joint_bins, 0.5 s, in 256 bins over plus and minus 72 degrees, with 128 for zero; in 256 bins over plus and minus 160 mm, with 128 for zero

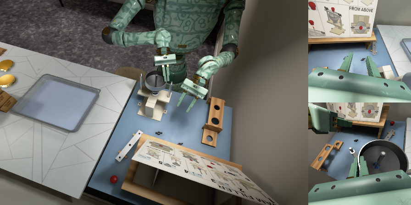R joints 57 42 -67 132 51 -100 -85, 484 -121 250, 73 17 -66, 23 -97 1, 5. L joints 58 1 -44 76 48 -75 -148, 652 -47 257, 63 -43 -65, -57 -82 -1, 40. Torso joints 351. Base. Camera 1012 -210 875, -52 4 -85, -1 100 5

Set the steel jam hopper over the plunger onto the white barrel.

124 129 125 125 119 135 126 0 128 128 128 128 128 128 128 94 128 128 128 128
